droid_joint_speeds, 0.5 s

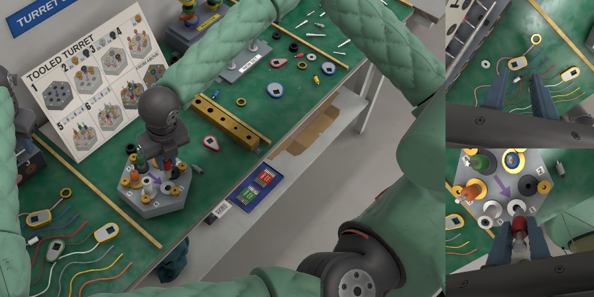R joints 110 3 -98 102 -72 79 -70, 571 267 161, 0 -1 -100, -23 -97 1, 21. L joints 121 63 -114 93 104 -93 -27, 785 513 232, 0 0 -100, -82 -57 0, 29. Torso joints 450. Base. Camera -23 643 1198, 42 -40 -82, -67 -74 2

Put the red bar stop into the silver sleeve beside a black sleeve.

[-0.05, -0.04, -0.04, 0.00, -0.06, -0.05, 0.04, 1.00, 0.00, 0.00, 0.00, 0.00, 0.00, 0.00, 0.00, 0.74, 0.000, 0.000, 0.000, 0.000]
